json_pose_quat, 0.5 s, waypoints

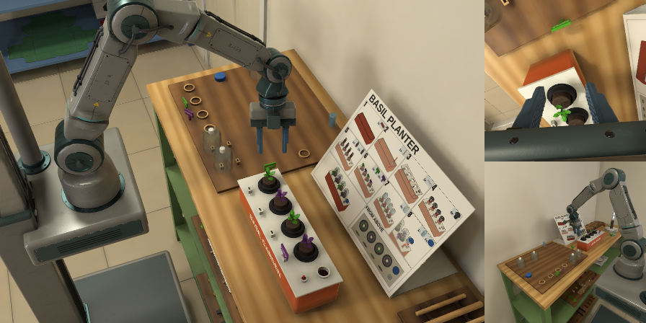R 518 -118 160, -9 -25 -97, 95 -32 0, 50. Base. Camera 113 -1039 1174, 23 65 -73, 94 -35 -1
{"arm": {"position": [0.518, -0.118, 0.160], "rotation": [0.076, 0.805, 0.578, -0.108], "gripper": 0.050}, "base": [0.000, 0.000, 0.000]}

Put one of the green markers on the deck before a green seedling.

{"arm": {"position": [0.531, -0.070, 0.086], "rotation": [0.091, 0.706, 0.696, -0.093]}}
